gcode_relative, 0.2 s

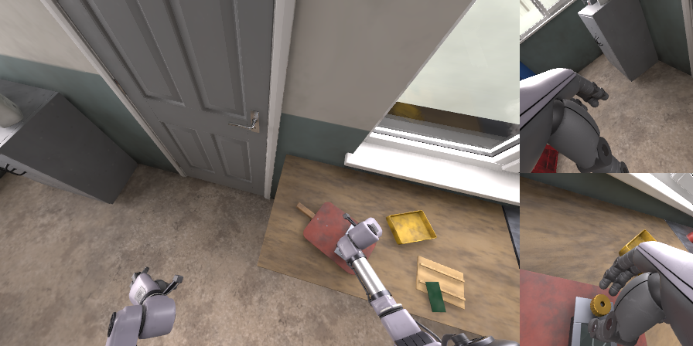R 280 -488 60, 1 0 -100, 19 -98 0, 41, tips 15 19 124, 23 75 125, 5 75 125, -11 40 66, -27 38 59. L 293 325 179, 13 2 -99, -61 -79 -9, 96, tips 15 12 123, 26 -105 124, 5 -106 125, -16 -106 122, -40 -102 103. Base. Head -15 63. Camera 221 -16 952, 44 -12 -89, -26 -97 0

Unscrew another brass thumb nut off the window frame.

T1 G91 G1 X-0.7 Y0.0 Z-0.2 A0.1 B0.2 C-23.5 S41.2
